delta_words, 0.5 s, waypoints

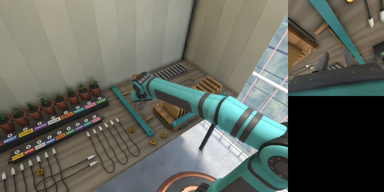R -2 711 657, -5 95 31, -98 0 -18, 46. Base. Camera 805, 2 70 71, 100 -3 0

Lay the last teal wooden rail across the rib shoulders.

R left 67 down 27 away 35 tipaway 2 ccw 23 tipleft 1 B500500500
